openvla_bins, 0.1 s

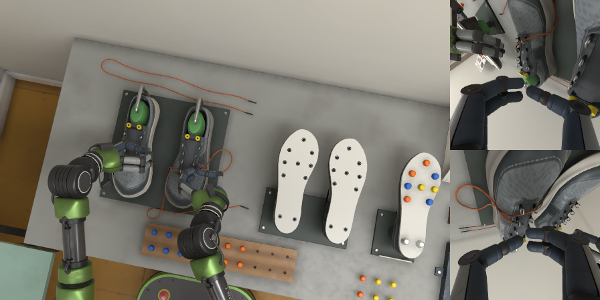R -81 55 1334, -38 -61 69, -92 24 -30, 4, tips 0 -11 130, 12 10 130, -12 9 131. L -195 6 1301, 84 -13 53, -52 -50 70, 3, tips 0 10 129, 12 -9 131, -12 -10 130. Base. Camera 1452, -1 -13 -99

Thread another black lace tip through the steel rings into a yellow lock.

129 128 129 122 105 150 7 128 128 128 128 128 128 128 128 128 128 128 128 128 128 128 5 128 128 128 128 128 128 128 128 128 128 128 128
